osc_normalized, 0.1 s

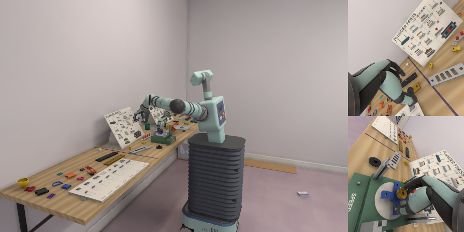R 469 8 114, 0 0 -100, 59 81 0, 39, tips 13 15 105, 21 68 106, 6 66 106. L 469 385 252, 0 0 -100, -100 0 0, 21, tips 14 -16 91, 14 -63 91, 6 -37 62. Base. Camera -418 1828 687, 38 -90 -22, -92 -39 1

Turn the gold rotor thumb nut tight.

[0.029, 0.059, 0.003, -0.001, -0.002, 0.020, 0.13, 0.000, 0.000, 0.000, 0.000, 0.000, 0.000, 0.000, 0.000, 0.000, 0.002, -0.002, 0.000, 0.000, 0.000, 0.000, 0.47, 0.000, 0.000, 0.000, 0.000, 0.000, 0.000, 0.000, 0.000, 0.000, 0.000, 0.000, 0.000]
